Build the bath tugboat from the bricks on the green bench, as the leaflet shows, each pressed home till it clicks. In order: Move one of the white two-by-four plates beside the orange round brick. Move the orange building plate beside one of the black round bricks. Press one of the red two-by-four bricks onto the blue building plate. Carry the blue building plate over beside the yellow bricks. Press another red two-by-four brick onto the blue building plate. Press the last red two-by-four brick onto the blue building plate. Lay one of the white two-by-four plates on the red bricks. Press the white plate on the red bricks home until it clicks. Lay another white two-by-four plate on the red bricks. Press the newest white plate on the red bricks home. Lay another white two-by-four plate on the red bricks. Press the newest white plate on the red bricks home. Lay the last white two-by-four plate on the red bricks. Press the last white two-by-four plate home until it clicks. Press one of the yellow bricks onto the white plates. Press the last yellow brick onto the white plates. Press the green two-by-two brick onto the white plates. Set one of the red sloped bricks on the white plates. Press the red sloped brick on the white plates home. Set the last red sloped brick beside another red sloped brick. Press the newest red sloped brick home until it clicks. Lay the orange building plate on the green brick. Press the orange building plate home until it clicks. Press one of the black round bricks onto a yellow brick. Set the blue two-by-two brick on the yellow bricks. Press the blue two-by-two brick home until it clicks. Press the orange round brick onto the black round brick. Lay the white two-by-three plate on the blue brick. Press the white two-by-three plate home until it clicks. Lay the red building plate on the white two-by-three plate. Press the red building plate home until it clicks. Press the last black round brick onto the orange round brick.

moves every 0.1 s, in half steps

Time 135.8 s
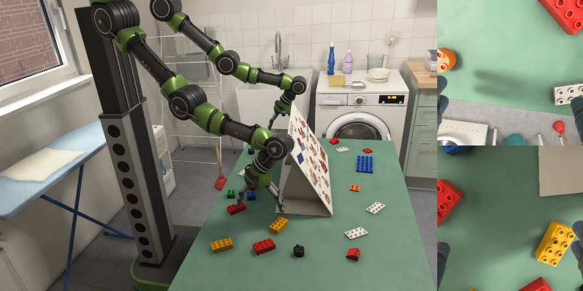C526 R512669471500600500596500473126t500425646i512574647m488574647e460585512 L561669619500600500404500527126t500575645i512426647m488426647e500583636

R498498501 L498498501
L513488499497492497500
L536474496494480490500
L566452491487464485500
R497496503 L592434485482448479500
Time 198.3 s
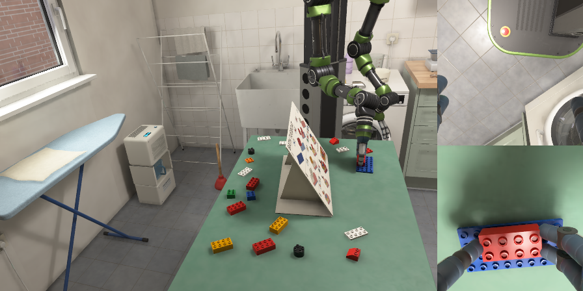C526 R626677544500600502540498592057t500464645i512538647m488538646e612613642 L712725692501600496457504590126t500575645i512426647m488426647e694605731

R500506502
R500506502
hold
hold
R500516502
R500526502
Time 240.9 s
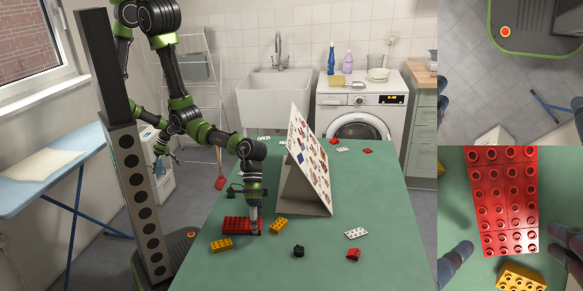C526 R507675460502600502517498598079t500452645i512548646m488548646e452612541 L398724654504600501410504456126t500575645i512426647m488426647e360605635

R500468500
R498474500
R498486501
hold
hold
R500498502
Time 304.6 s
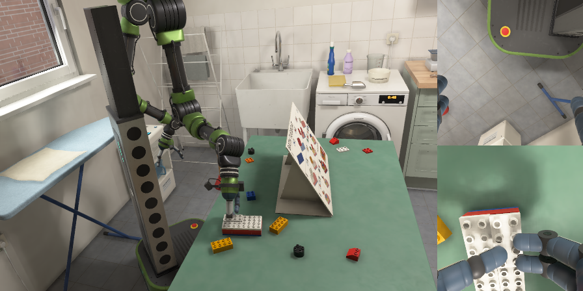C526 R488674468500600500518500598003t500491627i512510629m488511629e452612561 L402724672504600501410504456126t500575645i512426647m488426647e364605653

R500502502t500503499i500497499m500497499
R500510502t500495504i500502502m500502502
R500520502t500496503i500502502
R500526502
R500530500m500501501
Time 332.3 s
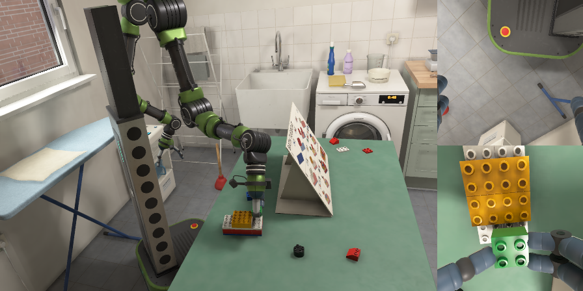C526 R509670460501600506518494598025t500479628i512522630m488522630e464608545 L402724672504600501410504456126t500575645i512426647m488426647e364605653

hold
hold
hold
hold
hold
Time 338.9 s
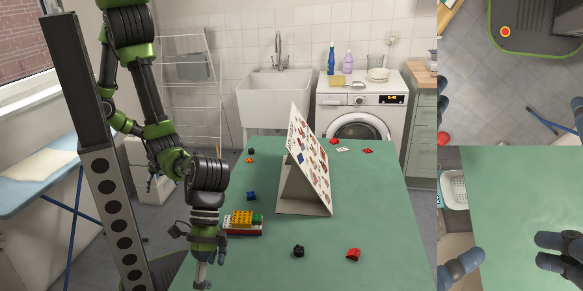C526 R473643376502600504530495595046t500468630i512531631m488531630e443607470 L399724602504600501405504469126t500575645i512426647m488426647e359605591

B482472490
B488482494
hold
hold
hold
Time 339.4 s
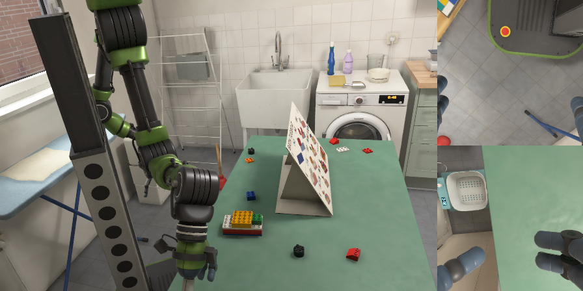C526 R469642368502600504532495595046t500468630i512531631m488531630e439607459 L398724595504600501405504470126t500575645i512426647m488426647e357605582

hold
R500500498
hold
hold
hold
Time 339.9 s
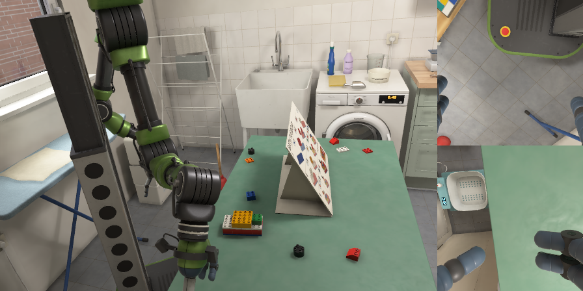C526 R469642368502600504532495595046t500468630i512531631m488531630e439607459 L399724595504600501404504471126t500575645i512426647m488426647e357605583

hold
hold
hold
hold
hold
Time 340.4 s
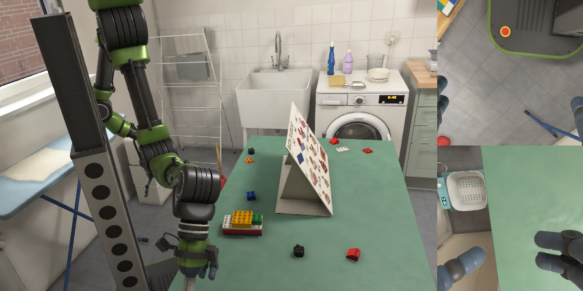C526 R469642369502600504532496595046t500468630i512531631m488531630e439607459 L399724595504600501405504471126t500575645i512426647m488426647e357605583

R498502501 L500504500
R500512502e500514500 L500514502e500514500
R499528504e500532500 L500532502e500532500
R499546504e500548500 L500548502e500548498
R500560502e500554502 L500562502e506556501
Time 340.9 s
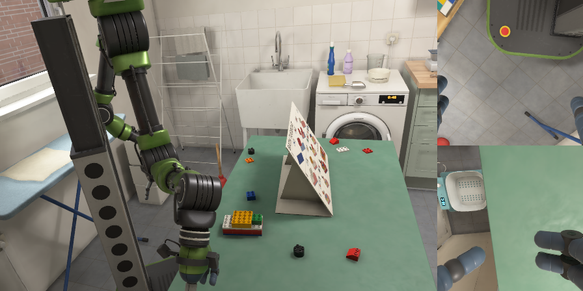C526 R469648369502600504532496595046t500468630i512531631m488531630e439611459 L399730595504600501405504471126t500575645i512426647m488426647e358609583

R500562502e500554502 L500564502e506556501
R500560502e500554502 L500562502e506556501
R500552502e500554500 L498554501e500554500
R498552501e500554500 L498552501e498554500
R498552501e500554500 L498554501e498554500
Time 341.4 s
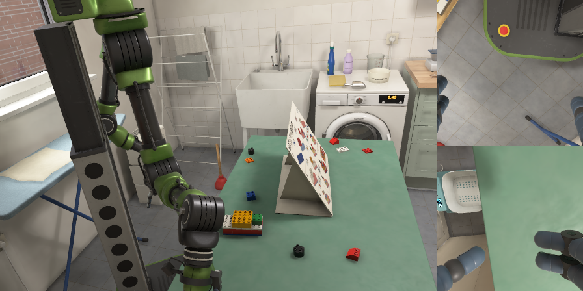C526 R469661369502600504532496595046t500468630i512531631m488531630e439623460 L399743595504600501405504471126t500575645i512426647m488426647e359621583

R498552501e500554500 L500554500e500554500
R500548502e500554498 L500550500e498552500
R500536502e501552496 L500540500e490548498
R500520502e501536496 Le490532498
hold
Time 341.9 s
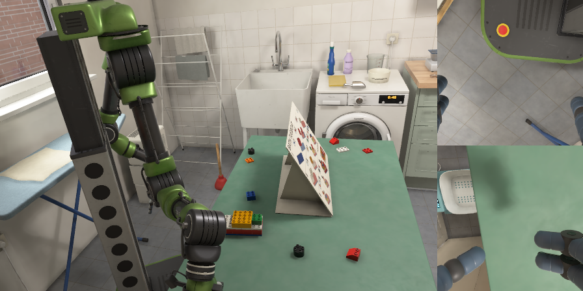C526 R469669369502600504532496595046t500468630i512531631m488531630e439634459 L399751595504600501405504471126t500575645i512426647m488426647e357632583

L500502502
hold
hold
R500500502
hold
R516500510500502500500
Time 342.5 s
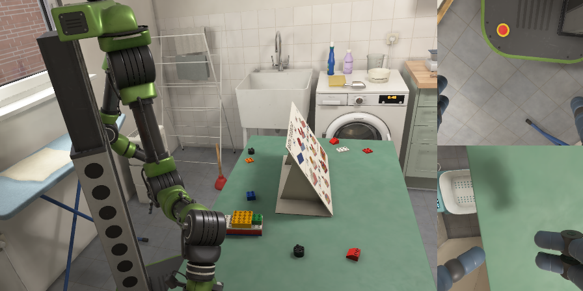C526 R469669369502600504532496595046t500468630i512531631m488531630e439634459 L399751595504600501405504471126t500575645i512426647m488426647e357632583

R554498531499504498500
R594498553497508497500
R626498569495510495500
R640498576495512495500
R646498578495512495500
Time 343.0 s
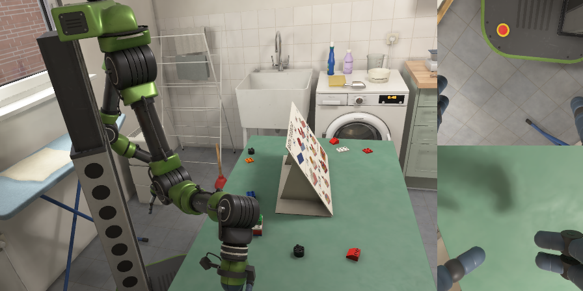C526 R491669380504600501538497593046t500468630i512531631m488531630e444634463 L399751595504600501405504471126t500575645i512426647m488426647e357632583

R646498580495512495500
R644500579495512495500
R644498579495512495500
R646498580496512493500
R646498580496512493500
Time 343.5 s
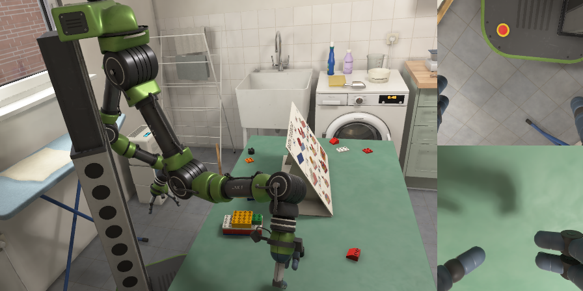C526 R522669397508600497546499589046t500468630i512531631m488531630e457631465 L399751595504600501405504471126t500575645i512426647m488426647e357632583

R646498580496512493500
R644498579496512493500
R644498579496512493500
R644498579496512493500
R644500577496512493500
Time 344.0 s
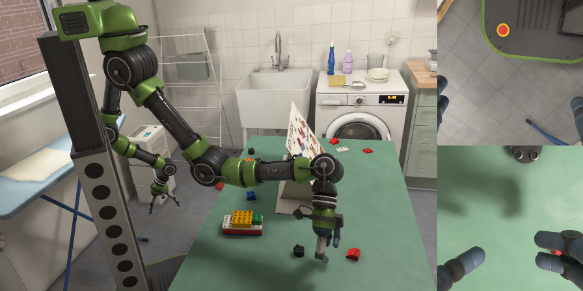C526 R554670413512599492554501584046t500468630i512531631m488531630e475623466 L399751595504600501405504471126t500575645i512426647m488426647e357632583

R629514572497510493500
R598540556
R559552537499504496500
R527540517
hold
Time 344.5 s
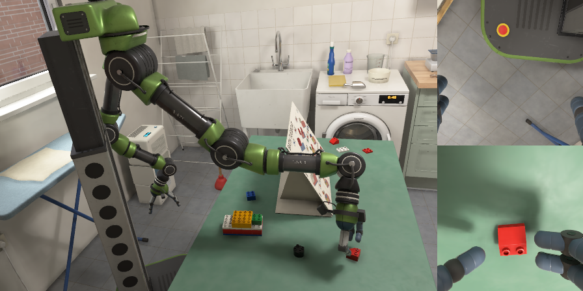C526 R571677422514599490557500582046t500468630i512531631m488531630e491611468 L399751595504600501405504471126t500575645i512426647m488426647e357632583

hold
hold
hold
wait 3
R496496501
hold
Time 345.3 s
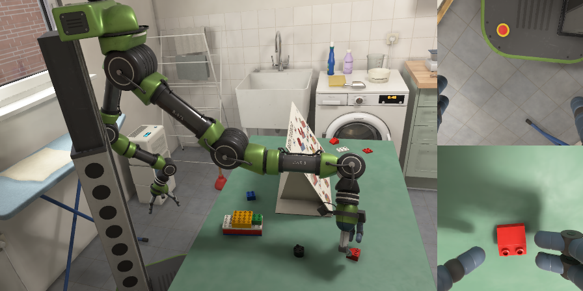C526 R571677422514599490557500582046t500468630i512531631m488531630e491610468 L399751595504600501405504471126t500575645i512426647m488426647e357632583

hold
hold
R500514500
R501530502
R501536502500502500500
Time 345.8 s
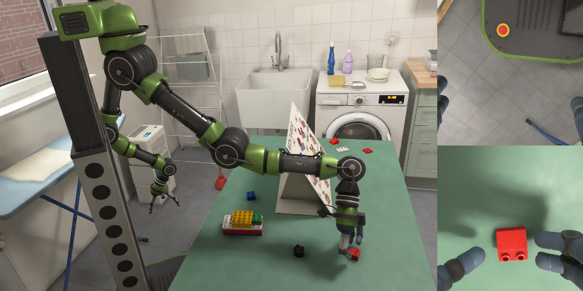C526 R571680422514599490557500582046t500468630i512531631m488531630e492610468 L399751595504600501405504471126t500575645i512426647m488426647e357632583

R500528502
R500514502
hold
hold
hold
Rt500504500i500496500m500496500
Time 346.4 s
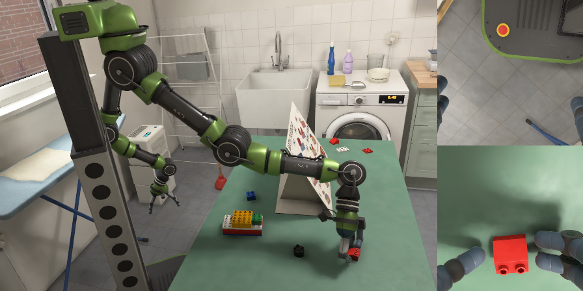C526 R571683422514599490558500581046t500468630i512531631m488531630e493608467 L399751595504600501405504471126t500575645i512426647m488426647e357632583

Rt500512500i500488500m500488500
Rt500512500i500488500m500488500
Rt500512500i500488500m500488500
Rt500501499i500500499m500500499
Rt500503497i500499498m500499498
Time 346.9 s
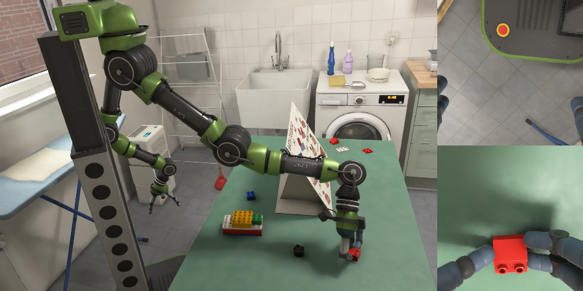C526 R571683422514599490558500581027t500477630i512521631m488522631e493608467 L399751595504600501405504471126t500575645i512426647m488426647e357632583

Rt500506495i500497497m500497497
Rm500495498
Rt500506497i500495498m500494498
R498492500
R496484499
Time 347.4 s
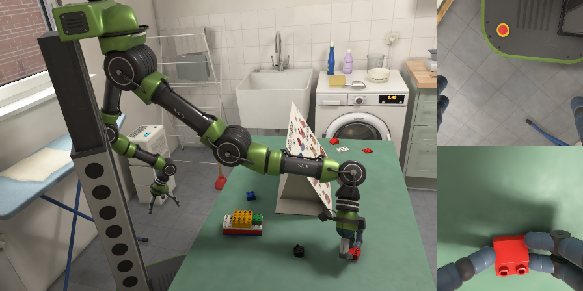C526 R571683422514599490558500581026t500479628i512522630m488522630e493608467 L399751595504600501405504471126t500575645i512426647m488426647e357632583

R492462498
R485442494500498500500
R461422483500496500500
R432416467502492500500
R400428452502490500500
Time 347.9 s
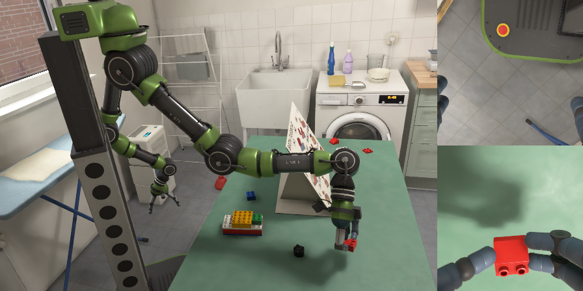C526 R564670418514599491556500583026t500479628i512522630m488522630e486615468 L399751595504600501405504471126t500575645i512426647m488426647e357632583

R380448441502488500500
R369474436501486502500
R364488433501486502500
R364496431501486502500
R362498430501486502500
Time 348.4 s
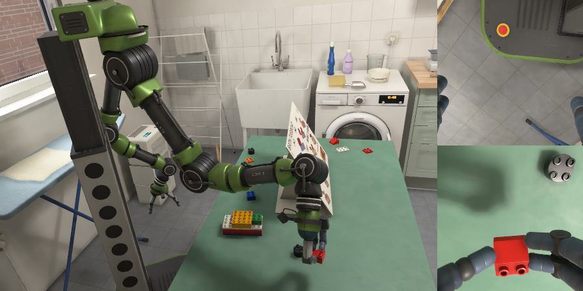C526 R537665404514599494547499588026t500479628i512522630m488522630e467628466 L399751595504600501405504471126t500575645i512426647m488426647e357632583

R364500431501484502500
R362500430501484502500
R364498433501486502500
R364498433502486500500
R364498431502486500500
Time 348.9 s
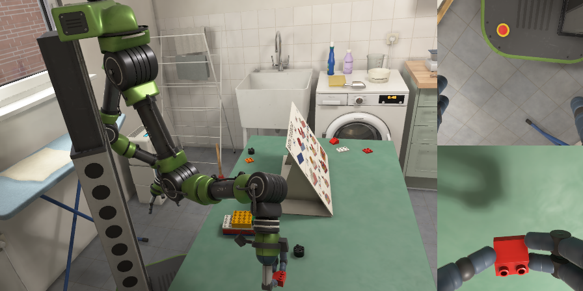C526 R509665390514599497537497593026t500479628i512522630m488522630e450634466 L399751595504600501405504471126t500575645i512426647m488426647e357632583

R364498431502486500500
R364498431501486502500t500505499m500494497
R364498431501486502500
R364500433502486500500
R364500433502486500500
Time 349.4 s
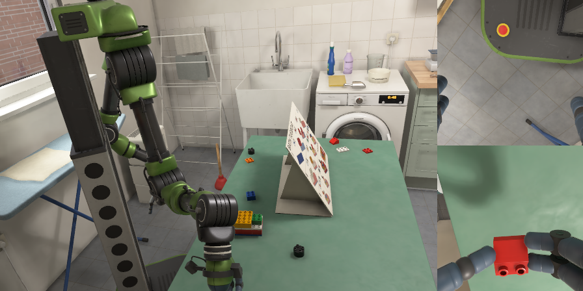C526 R480666375514599501527495596026t500478629i512521630m488522630e440635464 L399751595504600501405504471126t500575645i512426647m488426647e357632583

R366498433502486500500
R370498432502486500500
R381498439500488500500
R399498449500490500500
R433498470
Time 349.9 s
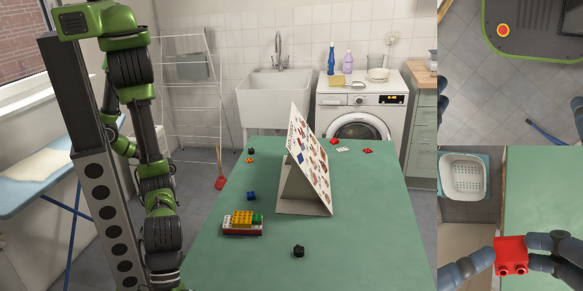C526 R455666361514599504518494598026t500478629i512521630m488522630e433634458 L399751595504600501405504471126t500575645i512426647m488426647e357632583

R468498486500496502500
hold
R500498502
hold
hold
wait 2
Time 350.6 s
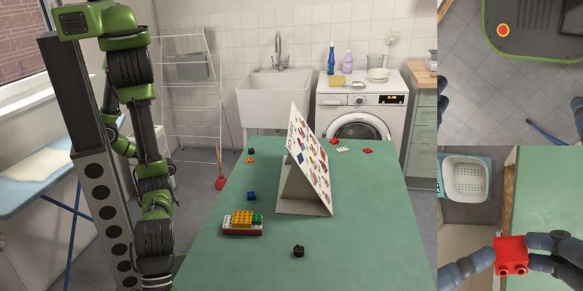C526 R453666360513599504517494598026t500478629i512521630m488522630e433634456 L399751595504600501405504471126t500575645i512426647m488426647e357632583

R501498502
hold
hold
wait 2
B503504500
B507511500
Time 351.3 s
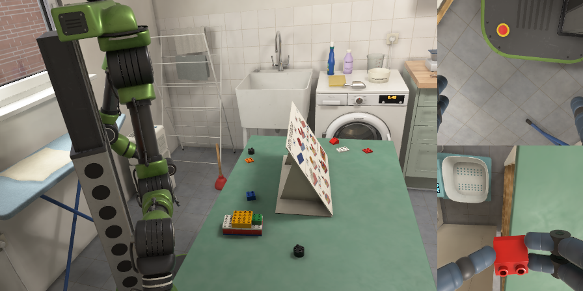C526 R453666360513599504517494598026t500478629i512521630m488522630e433634457 L399751596504600501405504471126t500575645i512426647m488426647e357632583

B513520500
B519529500
R504494511 B524537500
B528544500
B532549501
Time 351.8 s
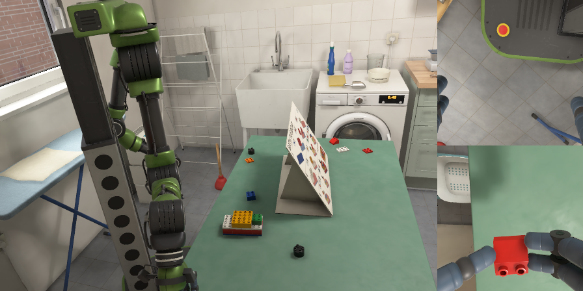C526 R458665379513599504517494598026t500478629i512521630m488522630e438634475 L404751613504600501405504470126t500575645i512426647m488426647e363632601

B536553501
B538557500
B539560500
B540561500
B540561500
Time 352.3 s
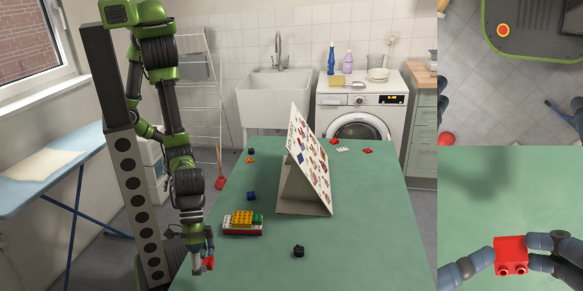C526 R469666412513599504517494598026t500478629i512521630m488522630e447634509 L413751647504600501405504470126t500575645i512426647m488426647e372632635

B539560500
B537557501
B535553501
B532549500
B528543500
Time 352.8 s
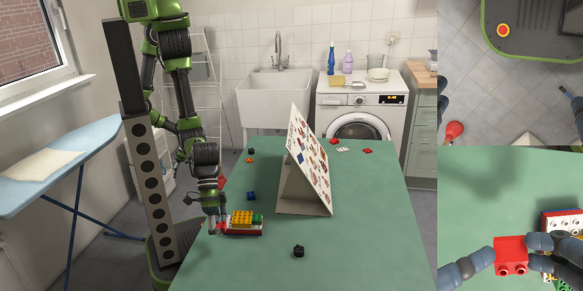C526 R478665446513599504517494598026t500478629i512521630m488522630e457634542 L423751680504600501405504470126t500575645i512426647m488426647e381632668

B523536500
B518528500
B513520500
B507511500
hold
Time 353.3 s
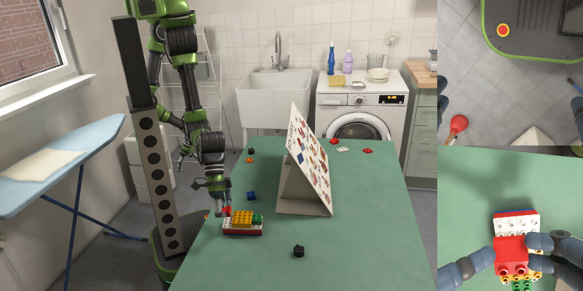C526 R482665461513599503517495598026t500478629i512521630m488522630e461634557 L427752696504600500405504470126t500575645i512426647m488426647e385632683

hold
hold
hold
hold
hold
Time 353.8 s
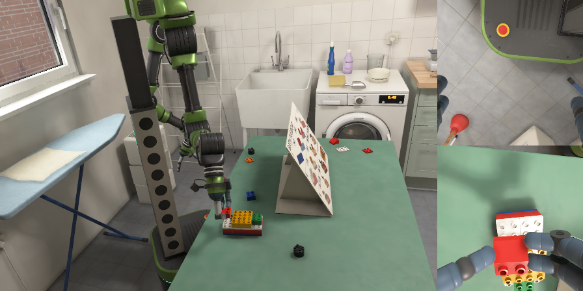C526 R482666460513599504517494598026t500478629i512521630m488522630e461634557 L426751695504600501405504470126t500575645i512426647m488426647e385632683

R495512503500502500500
R490530498500504500500
R490544498
R494542499
R498528501
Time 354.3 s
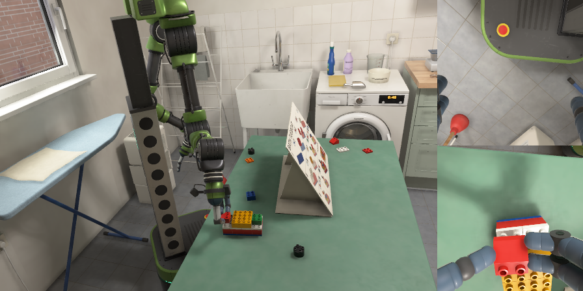C526 R481672460513599504518494598026t500478629i512521630m488522630e460634558 L427751695504600501405504470126t500575645i512426647m488426647e385632683

hold
R500502502
hold
hold
hold
R501500502496494499500
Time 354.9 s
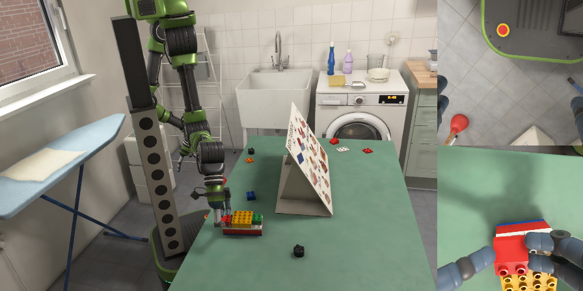C526 R481673460513599504518494598026t500478629i512521630m488522630e460635558 L427751695504600501405504470126t500575645i512426647m488426647e385632683

R503500503494490499500
R505502503
R507502504
R508502502
R504504501
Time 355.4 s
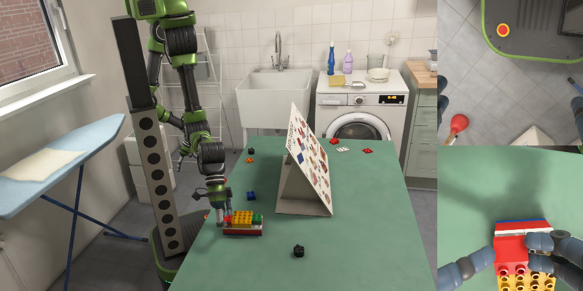C526 R482674460513599502514496599026t500478629i512521630m488522630e460635560 L427751695504600501405504470126t500575645i512426647m488426647e385632683

R502504500
R500506502
hold
R499506504
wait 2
R499502504
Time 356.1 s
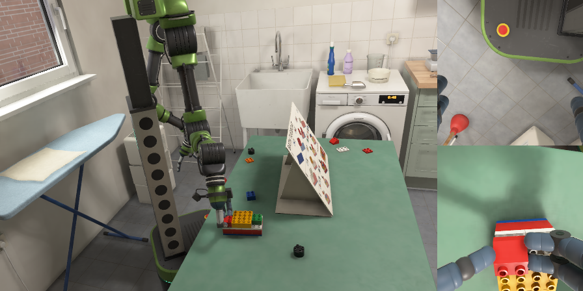C526 R482675460513599502514497599026t500478629i512521630m488522629e460635560 L426751695504600501405504470126t500575645i512426647m488426647e385632683

R499500504
R499502504
R499504504
hold
hold
